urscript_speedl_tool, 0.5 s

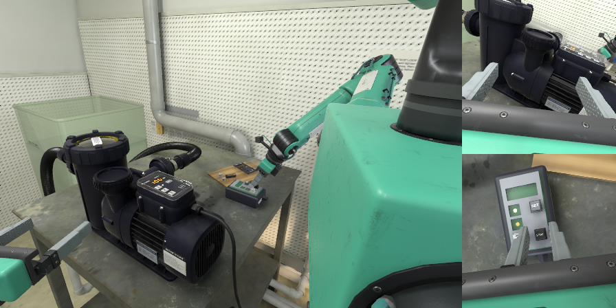R 124 447 800, -39 89 24, 52 0 85, 28. L -301 293 324, 15 7 99, 99 -10 -14, 110. Base. Camera 534, 2 39 92, 100 -5 0

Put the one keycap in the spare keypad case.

speedl(in_tool([0.158, 0.033, 0.017, -0.26, -0.20, 0.77]), a=5) # right
rq_move(191) # right
speedl(in_tool([0.000, -0.001, 0.000, 0.00, 0.00, 0.00]), a=5) # left
rq_move(0) # left
set_base([0.000, 0.000, 0.000])
